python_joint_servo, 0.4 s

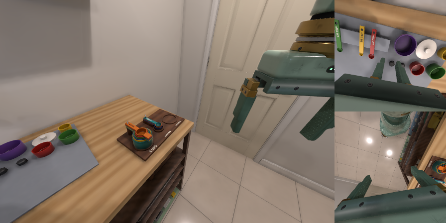R joints 145 39 -90 112 -95 127 -148, 383 -150 278, 0 0 -100, 0 100 0, 110. L joints 108 97 -77 76 -146 136 -17, 338 683 117, 0 -1 -100, 83 -55 1, 30. Torso joints 221. Base. Camera 206 14 413, 82 13 -55, 15 -99 0
right.servo_j([2.530, 0.684, -1.568, 1.952, -1.652, 2.212, -2.584])
right.gripper.move(0.110)
left.servo_j([1.880, 1.697, -1.339, 1.325, -2.540, 2.381, -0.290])
left.gripper.move(0.030)
torso.move(0.221)
base.move(0.000, 0.000, 0.000)

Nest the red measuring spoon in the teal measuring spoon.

right.servo_j([2.536, 0.683, -1.568, 1.949, -1.652, 2.218, -2.587])
left.servo_j([1.909, 1.719, -1.464, 1.108, -2.437, 2.179, -0.399])
torso.move(0.219)
